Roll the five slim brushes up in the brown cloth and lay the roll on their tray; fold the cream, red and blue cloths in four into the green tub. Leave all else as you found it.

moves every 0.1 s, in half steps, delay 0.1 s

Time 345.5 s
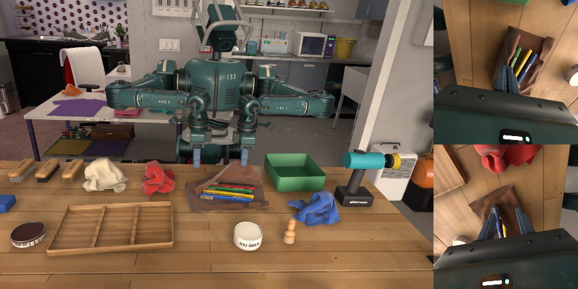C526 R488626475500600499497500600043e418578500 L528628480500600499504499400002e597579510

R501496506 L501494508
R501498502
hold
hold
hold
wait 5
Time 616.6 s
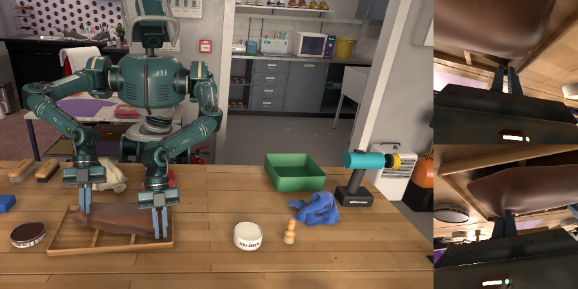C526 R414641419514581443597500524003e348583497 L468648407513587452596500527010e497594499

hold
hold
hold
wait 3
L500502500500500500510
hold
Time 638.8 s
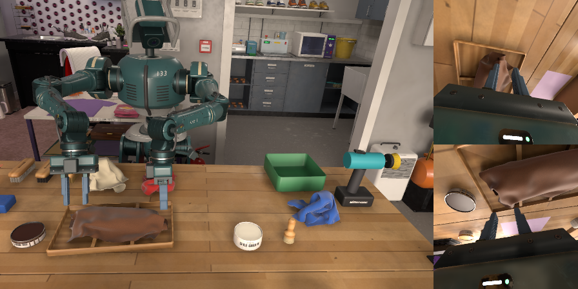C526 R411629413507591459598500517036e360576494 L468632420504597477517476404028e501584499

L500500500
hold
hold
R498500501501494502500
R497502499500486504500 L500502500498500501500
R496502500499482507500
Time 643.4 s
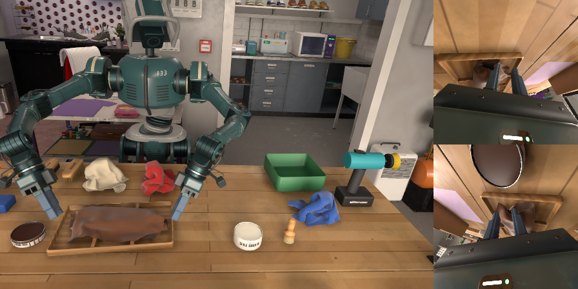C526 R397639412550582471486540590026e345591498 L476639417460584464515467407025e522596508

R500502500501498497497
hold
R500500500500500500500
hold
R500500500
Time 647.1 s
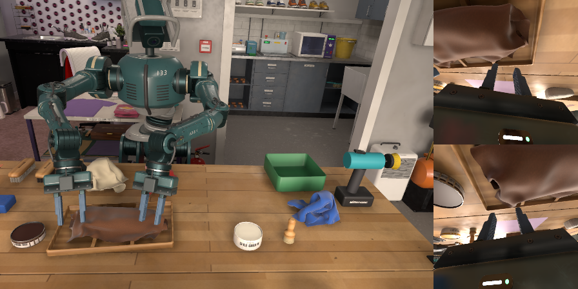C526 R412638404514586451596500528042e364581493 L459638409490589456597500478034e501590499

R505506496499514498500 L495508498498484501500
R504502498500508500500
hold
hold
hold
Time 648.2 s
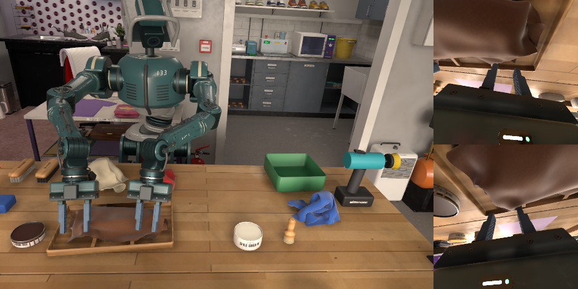C526 R414643401509586449598500517046e370584493 L458643407495589455599500490034e495591498

R501520497 L499520498
R500520500 L498518501
R500518500 L500518500
R500514500 L500516500
R500512500 L500512500
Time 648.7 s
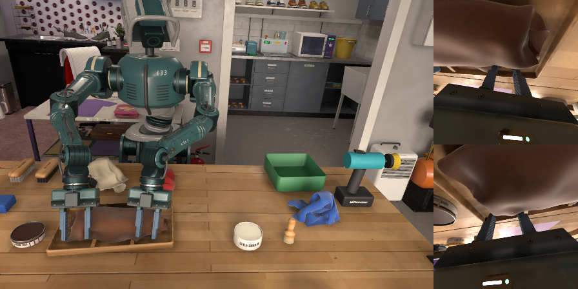C526 R414648401509586449598500517046e372588493 L458648406495589455599500490034e493594499

L500506500
hold
hold
R502504499500500500497 L500502500500500500497
R500506500500500500490 L500504500500500500494
hold
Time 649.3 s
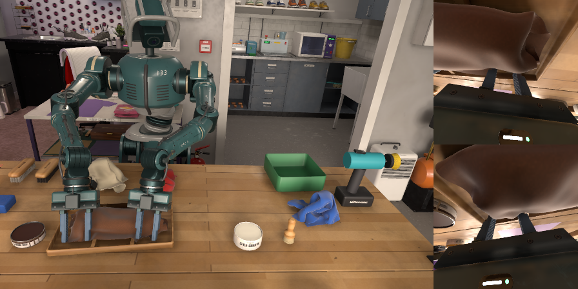C526 R414650401509586449598500517043e373589493 L458650406495589455599500490033e493595499

hold
hold
R500502500500500500495 L502502499502500499496
hold
L502504499499500498500
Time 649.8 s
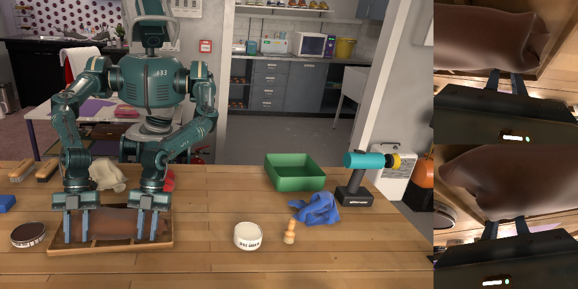C526 R414650401509586449598500517031e372589493 L458650406495589455599500490024e492595499

hold
hold
hold
hold
hold
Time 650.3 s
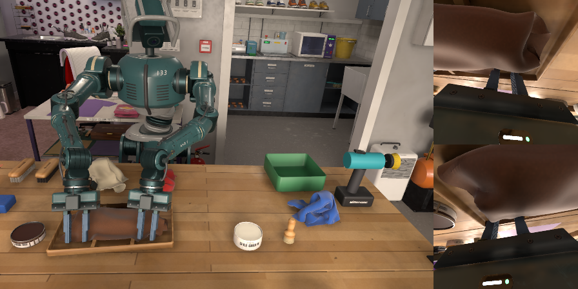C526 R414651401509586449598500517031e372589493 L458650406495589455599500490024e492595499

hold
hold
hold
hold
hold
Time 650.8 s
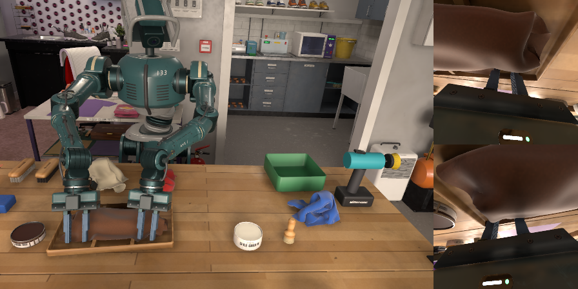C526 R414651401509586449598500517031e372589493 L458650406495589455599500490024e492595499

hold
hold
hold
hold
hold
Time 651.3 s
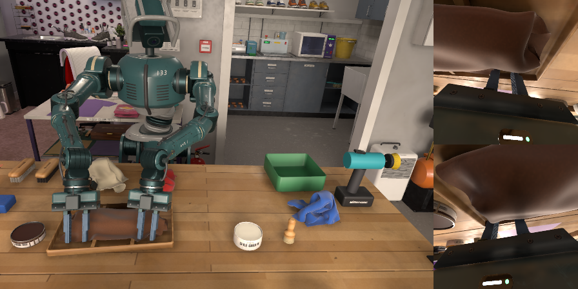C526 R414650401509586449598500517031e372589493 L458650406495589455599500490024e492595499

hold
hold
hold
hold
hold
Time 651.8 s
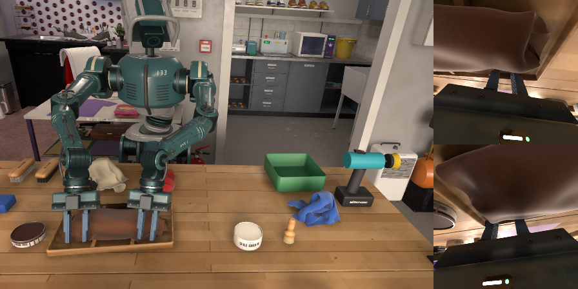C526 R414650401509586449598500517031e372589493 L458650406495589455599500490024e492595499

hold
hold
hold
hold
hold
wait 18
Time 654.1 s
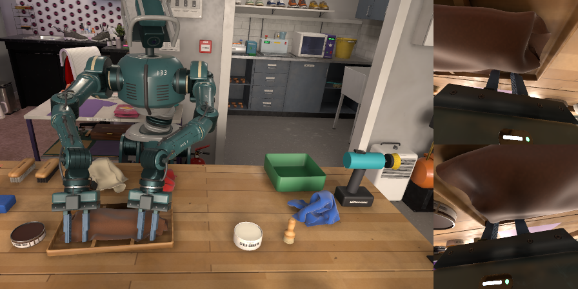C526 R414650401509586449598500517031e372589493 L458650406496589455599500490024e492595499

hold
hold
hold
hold
R499500498500500500494 L500502500500500500495
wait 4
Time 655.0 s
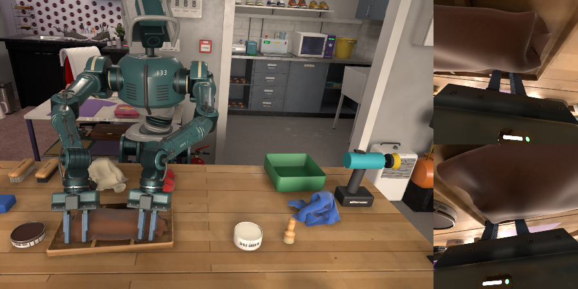C526 R414650401509586449598500517029e372589493 L458650406495589455599500490019e493595499

hold
R500502500500500500493 L502504499502500499495
Re500494500
hold
hold
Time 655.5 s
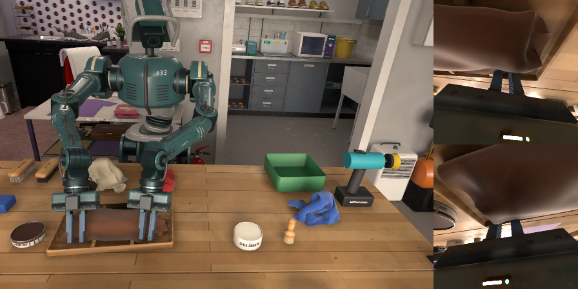C526 R414651401509585449598500517018e373589493 L458650406495589455599500490014e492595499

R500500500
R500500500501500502494 L501502502500500500496
hold
R500500500500500500500 L502502499500500500497
hold
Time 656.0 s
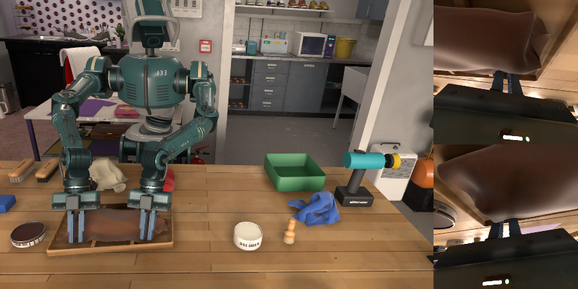C526 R414650401509586449598500517012e373588493 L458650406495589455599500490006e493595499

R497502499500500500496
hold
hold
hold
R500500500500500500494 L500504500500500500495
hold
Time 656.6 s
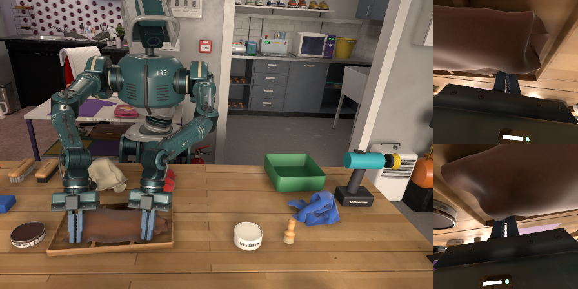C526 R413651401509586449598500517006e373588493 L458650406495589455599500490005e493595499

hold
L497504499
hold
hold
hold
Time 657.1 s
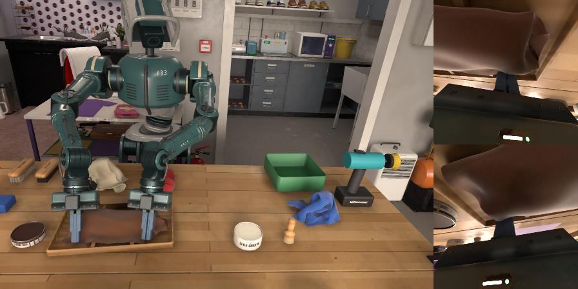C526 R413650401509586449598500517000e372588493 L458650406495589455599500490002e493595499

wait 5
R499498498500500500511
R497494499500500500522
R497492499
R497494499500500500526
R497496499
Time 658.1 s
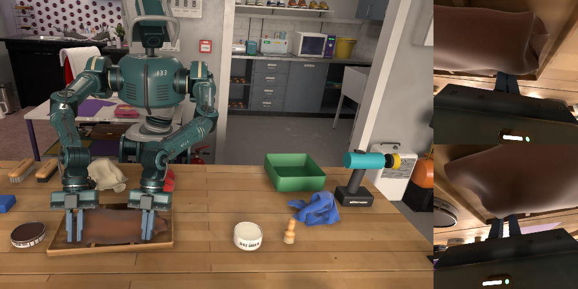C526 R413649401509586449598500517016e372587493 L458650406495589455599500490002e493595499

R497500499500500500519
hold
R497502497
R497504497
R500508500
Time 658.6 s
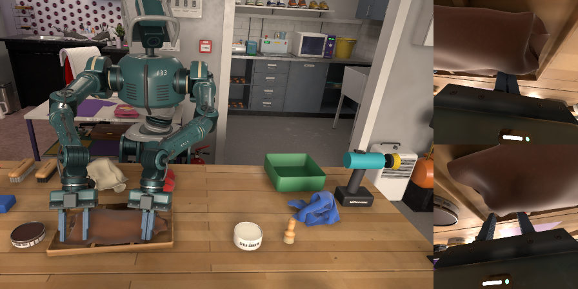C526 R412649401509586449598500517044e371587493 L458650406495589455599500490002e493595499

R502510499
R502508499
R500506500
R500504500
hold
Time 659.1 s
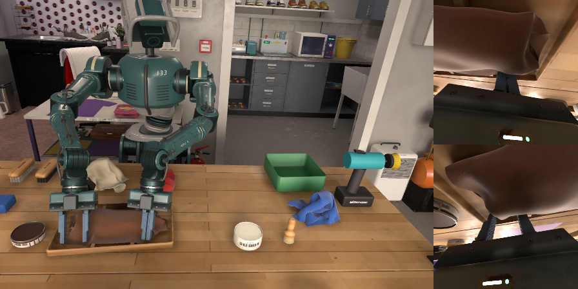C526 R412650401509586449598500517044e372588493 L458650406495589455599500490002e493595499

hold
hold
hold
R500504500
hold
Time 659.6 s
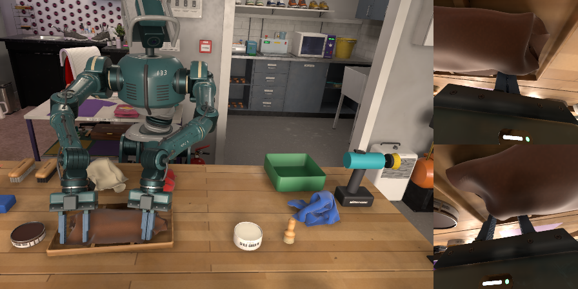C526 R412651401509586449598500517045e372588493 L458650406495589455599500490002e493595499

hold
hold
R499504498
hold
R500506500
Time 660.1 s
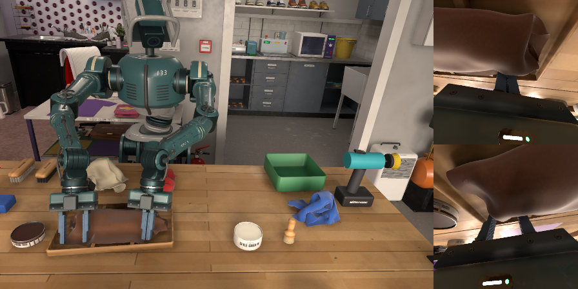C526 R412651401509585449598500517045e372588493 L458650406495589455599500490002e493595499

hold
hold
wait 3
R500508500500500500495
hold
hold
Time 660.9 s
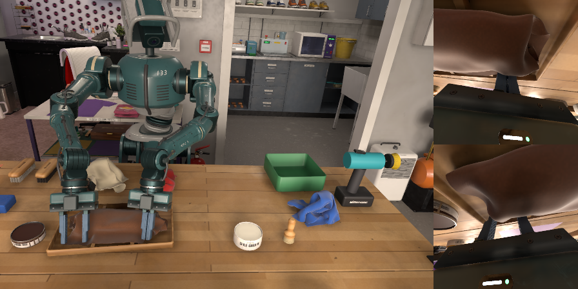C526 R413651401510585449598499518040e372589493 L458650406495589455599500490002e492595499

R497506499
R497506499503500501496
hold
R498508501501500502497
hold
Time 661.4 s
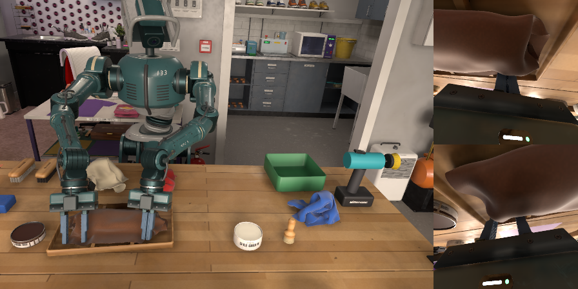C526 R413651401510586449598499518033e372589493 L458650406495589455599500490002e492595499

R497506499501502502497
hold
R497506499501500502500
hold
R497506499501500502496
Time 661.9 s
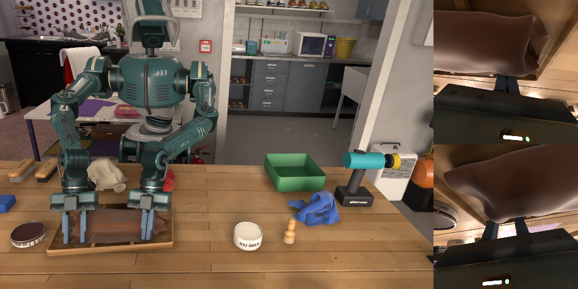C526 R413651401509585449598500517030e372589493 L458650406495589455599500490002e492595499

hold
hold
R497508499
R497508499501500502495
R497506499
hold
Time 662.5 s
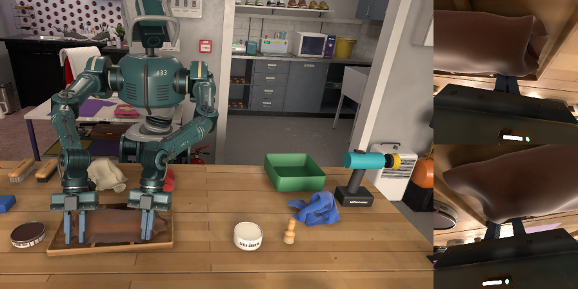C526 R413651401509585449598500518022e373589493 L458650406495589455599500490002e492595499

hold
R496506500500502500496
hold
R497506499501500502497
hold
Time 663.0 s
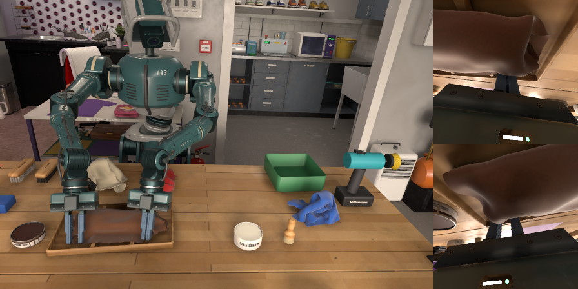C526 R413651401509585449599499517015e372589493 L458650406495589455599500490002e492595499

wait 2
R497508499501500502497
hold
R497506499
hold
R497506499502500499497
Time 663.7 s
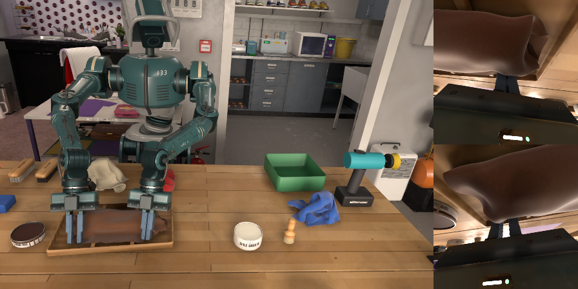C526 R413651401509585449598500517013e372589493 L458650406495589455599500490002e492595499

R497506499502500499497
R497506499500502500497
hold
R500508500501500502500
hold
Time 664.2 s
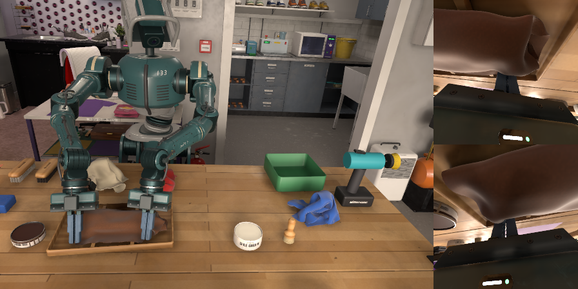C526 R413651401509585449599499517004e372589493 L458650406495589455599500490002e492595499

R500506500501500502495 L502504499
hold
hold
R497506499502500499500
hold
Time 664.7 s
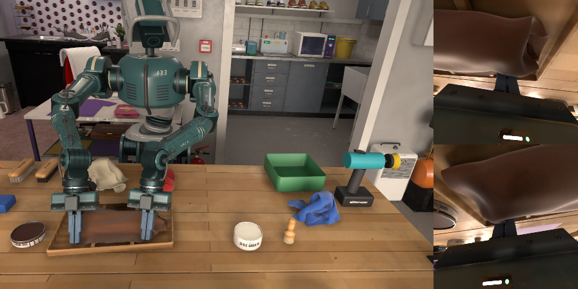C526 R413651401509585449599500517002e373589493 L458650406495589455599500490002e493595499

hold
hold
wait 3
R498496501 L503494501499498498500
R497484503503500501500 L503482503
R495470504 L503470503497498499500e522478501
